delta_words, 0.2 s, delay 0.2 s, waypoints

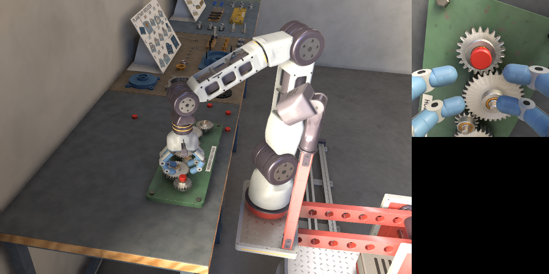R -47 758 953, 0 100 0, -99 0 -14, 43, tips 18 -29 131, 18 29 130, -18 24 130, -18 -24 130. Base. Camera 826, 2 55 83, 100 -3 0

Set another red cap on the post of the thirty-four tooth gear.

R right 3 up 6 away 90 cw 7 close 2t501500499i500499500m500503500r500496500 B500500500
